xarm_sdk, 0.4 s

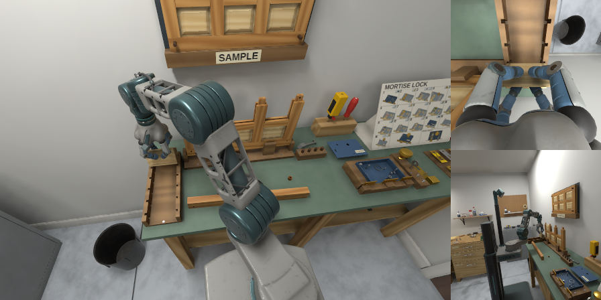R 538 327 86, 0 0 -100, 71 70 0, 22, tips 0 -19 157, 20 0 156, 0 22 157, -22 0 157. Base. Head -9 49. Camera 18 152 656, 65 -10 -75, -15 -99 0
arm.set_servo_cartesian([538.1, 326.8, 86.3, 179.9, 0.1, 134.5])
arm.set_gripper_position(116)
arm.move_thumb(0.0, -19.2, 156.8)
arm.move_index(19.6, 0.0, 156.2)
arm.move_middle(0.0, 21.6, 156.6)
arm.move_ring(-21.8, 0.0, 157.0)
base.move(0.0, 0.0, 0.0)
head.move(-8.6, 48.6)

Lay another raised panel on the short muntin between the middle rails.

arm.set_servo_cartesian([537.9, 325.1, 115.0, 179.9, 0.1, 134.5])
arm.set_gripper_position(39)
arm.move_thumb(0.0, -4.4, 149.3)
arm.move_index(1.6, 0.0, 146.2)
arm.move_middle(0.0, 0.0, 145.2)
arm.move_ring(-0.7, 0.0, 146.0)
base.move(0.1, 0.0, 0.0)
